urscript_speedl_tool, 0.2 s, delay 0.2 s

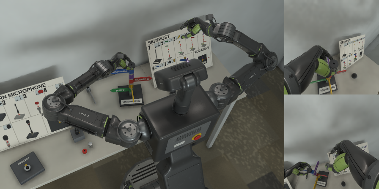R 246 1092 1093, -77 64 -1, -2 0 100, 26, tips 15 18 124, 15 76 126, 6 43 74, -10 40 66, -21 39 60. L 2 1294 1051, 71 69 15, 19 1 -98, 19, tips 16 -22 124, 15 -69 125, 7 -44 68, -10 -41 61, -22 -40 55. Base. Camera 1590, 4 83 56, 100 -5 0

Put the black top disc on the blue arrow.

speedl(in_tool([0.000, 0.000, 0.000, 0.00, 0.00, 0.00]), a=5) # right
rq_move(186) # right
set_thumb([0.000, 0.000, 0.000]) # right
set_index([0.000, 0.000, 0.000]) # right
set_middle([0.000, 0.000, 0.000]) # right
set_ring([0.000, 0.000, 0.000]) # right
set_little([0.000, 0.000, 0.000]) # right
speedl(in_tool([-0.029, -0.001, 0.026, 0.00, 0.00, 0.00]), a=5) # left
rq_move(243) # left
set_thumb([0.000, 0.000, 0.000]) # left
set_index([0.000, 0.000, 0.000]) # left
set_middle([0.000, 0.000, 0.000]) # left
set_ring([0.000, 0.000, 0.000]) # left
set_little([0.000, 0.000, 0.000]) # left
set_base([0.000, 0.000, 0.00])
